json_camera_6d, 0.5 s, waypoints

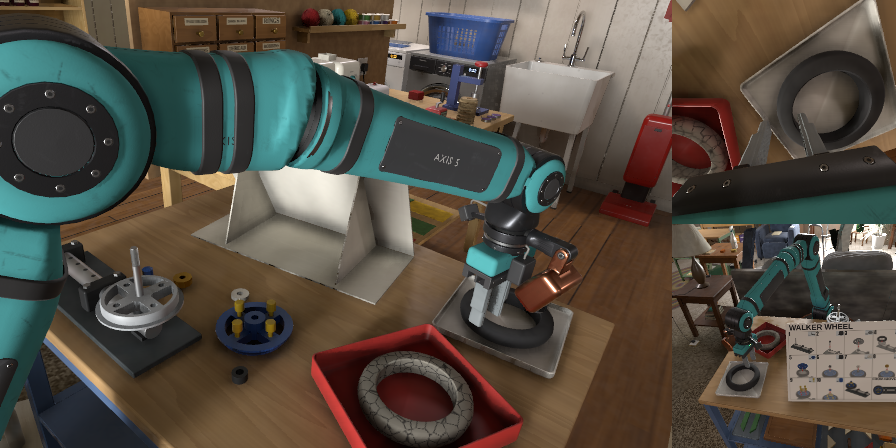R 234 136 741, -8 89 45, 78 -22 59, 38. Camera 488, 7 -89 -45
{"arm": {"position": [0.234, 0.136, 0.741], "rotation": [-0.623, -0.394, 0.676, 0.778, -0.224, 0.587], "gripper": 0.038}}

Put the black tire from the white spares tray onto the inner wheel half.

{"arm": {"position": [0.234, 0.153, 0.751], "rotation": [-0.622, -0.395, 0.676, 0.779, -0.227, 0.585], "gripper": 0.038}}
